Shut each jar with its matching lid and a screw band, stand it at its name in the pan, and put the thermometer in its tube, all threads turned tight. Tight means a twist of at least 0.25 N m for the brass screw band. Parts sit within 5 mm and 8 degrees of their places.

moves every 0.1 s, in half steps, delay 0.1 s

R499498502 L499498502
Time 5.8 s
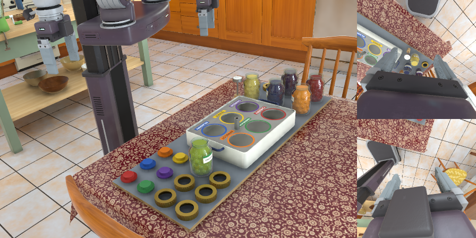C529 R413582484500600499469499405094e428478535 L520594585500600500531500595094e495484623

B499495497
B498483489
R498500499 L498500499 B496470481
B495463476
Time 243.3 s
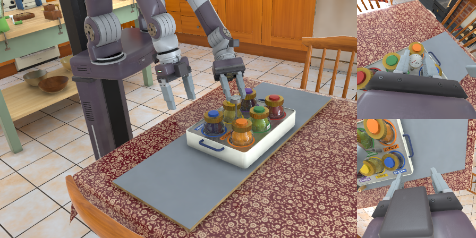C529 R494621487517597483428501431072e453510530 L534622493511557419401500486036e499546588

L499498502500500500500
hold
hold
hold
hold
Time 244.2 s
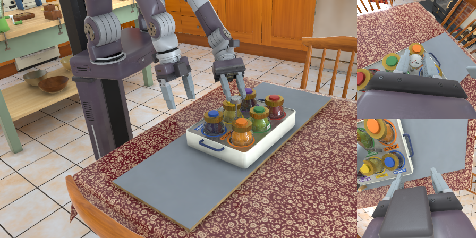C529 R493620488517597483428501431072e453510530 L534622493512555417401500486036e499547588

L499538506
L499540506506500501520
hold
hold
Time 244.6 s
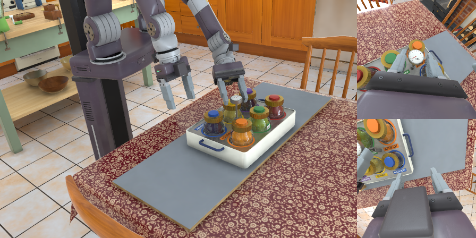C529 R493621488517597483428501431072e454510530 L533628494512556418401501486056e500550588

L496496503502500501500
L495494506
hold
hold
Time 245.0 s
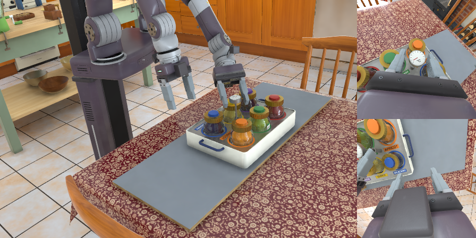C529 R493620488517597483428501431072e453510530 L533628494511557419401500486056e500550587

hold
hold
L496482522
L492464545500500500509
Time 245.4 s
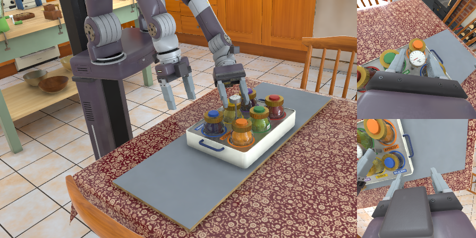C529 R494621487517597483428501431072e453510530 L534628494511557419401500486056e500550587

L489452568
L488448581499500502512
L484448588
L484452588500502500512
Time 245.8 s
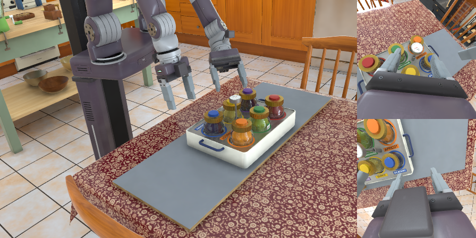C529 R493621488517597483428501431072e453510530 L532617508511556418401500486076e497539596

L486452589
L487456587502500501505
L487464572
L491472551
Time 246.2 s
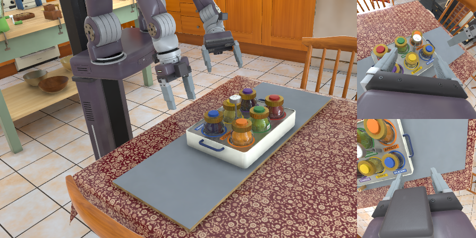C529 R494621488517597483428501431072e453510530 L529608526512557418401500486093e492527610

L493486528
hold
hold
hold
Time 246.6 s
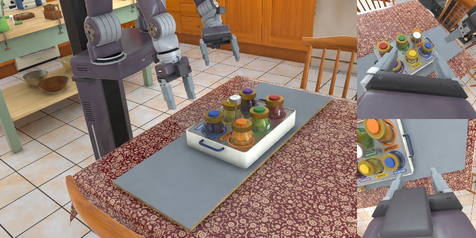C529 R494621488517597483428501431072e454510530 L528605531511557419401500486093e490523615

hold
L498496504
hold
hold
hold
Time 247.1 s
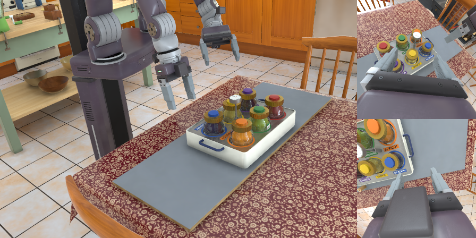C529 R494621488517597483428501431072e453510530 L528605531511557419401500486093e490522615

hold
hold
hold
hold
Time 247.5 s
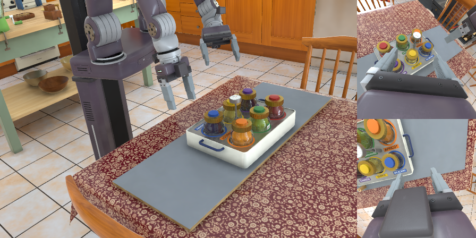C529 R494621488517597483428501431072e453510530 L528605531511557419401500486093e490522615

hold
hold
hold
hold
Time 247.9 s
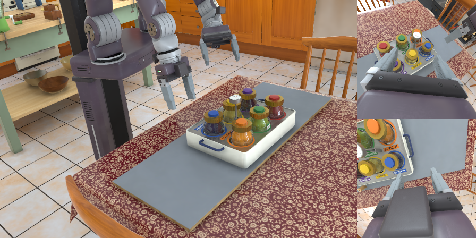C529 R494621488517597483428501431072e453510530 L528605531511557419401500486093e490522615

done
